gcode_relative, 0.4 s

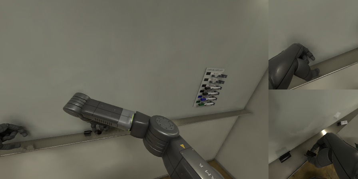R 625 18 849, 6 16 -99, 45 -89 -11, 6, tips 16 31 125, 16 60 126, 7 44 67, -10 41 59, -21 41 54. L 633 338 857, 30 -42 -86, -94 1 -34, 17, tips 15 -25 124, 16 -69 125, 7 -44 74, -10 -40 66, -21 -39 59. Base. Head -17 6. Camera 225 -24 1233, 89 -29 -35, -28 -96 8

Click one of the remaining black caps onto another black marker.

T1 G91 G1 X1.3 Y-12.3 Z-5.0 A-1.4 B-6.8 C-10.4 S0.0
T2 G91 G1 X-0.3 Y-0.1 Z0.3 A0.0 B0.0 C0.0 S16.5
